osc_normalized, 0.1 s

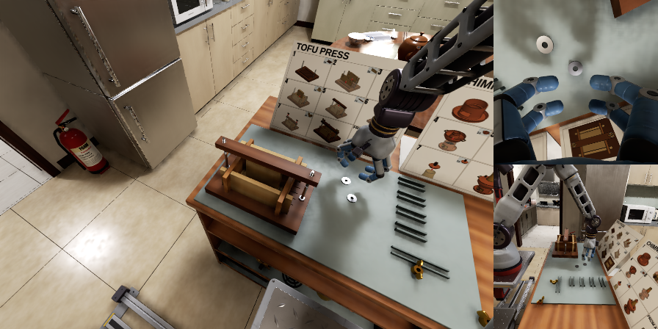R 769 116 59, 0 0 -100, 39 92 0, 37, tips 19 -28 131, 18 25 131, -18 25 131, -18 -25 130. Base. Camera 294 226 534, 55 29 -78, 47 -88 0

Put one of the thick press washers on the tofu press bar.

[0.001, -0.001, -0.048, 0.000, 0.000, 0.000, 0.45, 0.000, 0.000, 0.000, 0.000, 0.000, 0.000, 0.000, 0.000, 0.000, 0.000, 0.000, 0.000, 0.000, 0.000, 0.000]
